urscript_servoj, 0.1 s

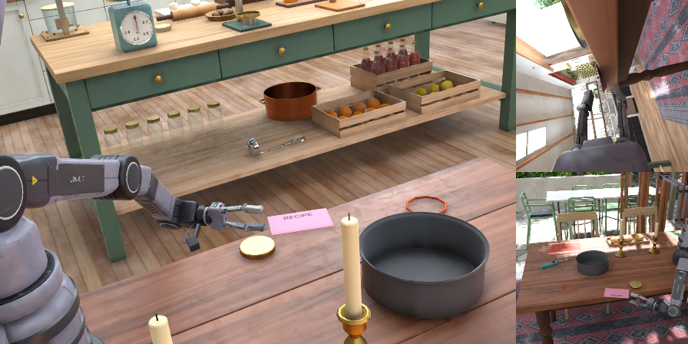R joints -52 109 30 -87 93 50, 475 291 763, 74 -67 0, 0 0 -100, 30. Camera 68 -736 1394, 34 84 -43, 90 -43 -11
servoj([-0.9140, 1.9025, 0.5317, -1.5144, 1.6208, 0.8686])
rq_move(171)

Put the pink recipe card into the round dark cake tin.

servoj([-0.8827, 1.8943, 0.5523, -1.5376, 1.5994, 0.8805])
rq_move(169)
